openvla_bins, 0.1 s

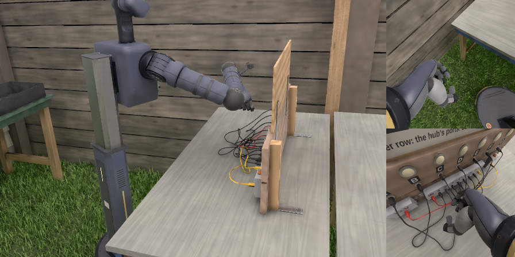R 283 -103 1832, 33 65 68, 28 62 -73, 18, tips 16 24 106, 17 70 107, 7 44 74, -10 40 66, -21 39 59. L -248 -220 2238, 6 100 -5, -67 1 -74, 14, tips 17 -27 106, 17 -67 107, 7 -43 74, -10 -40 66, -21 -39 60. Base. Camera 828, -5 -92 -38

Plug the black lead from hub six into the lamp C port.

done
